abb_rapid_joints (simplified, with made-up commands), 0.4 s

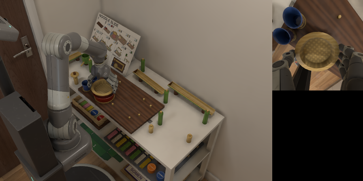R joints -41 16 -16 119 -10 53 62, 465 201 106, 2 -2 -100, 61 -79 3, 139, tips 0 -83 176, 30 75 179, 0 79 178, -30 74 179. Torso joints 640. Base. Camera -287 -853 1371, 49 50 -71, 71 -70 0
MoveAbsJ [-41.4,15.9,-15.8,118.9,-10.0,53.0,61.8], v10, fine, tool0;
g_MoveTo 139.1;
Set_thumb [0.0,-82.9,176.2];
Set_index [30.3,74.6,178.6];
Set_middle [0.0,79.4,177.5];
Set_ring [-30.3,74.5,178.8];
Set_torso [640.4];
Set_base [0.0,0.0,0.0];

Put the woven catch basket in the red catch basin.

MoveAbsJ [-40.7,16.9,-15.6,119.9,-8.3,49.8,61.7], v40, fine, tool0;
g_MoveTo 123.9;
Set_thumb [0.0,-74.0,178.2];
Set_index [30.3,72.6,178.6];
Set_middle [0.0,70.0,179.4];
Set_ring [-30.3,72.4,179.3];
Set_base [0.1,0.0,0.0];
